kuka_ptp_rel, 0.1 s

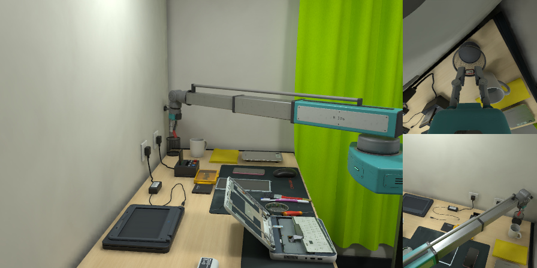R joints 35 293 298 0 -81 0, 950 -634 146, 13 -9 -99, -58 -82 0, 17. Torso joints 589. Camera 519 1437 602, 13 -97 -22, -99 -13 0

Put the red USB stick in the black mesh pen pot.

PTP_REL {A1 0.00, A2 0.4, A3 0.4, A4 0.00, A5 -0.14, A6 0.00}
GRIP(0.0)
SET_torso({t1 -10.2})
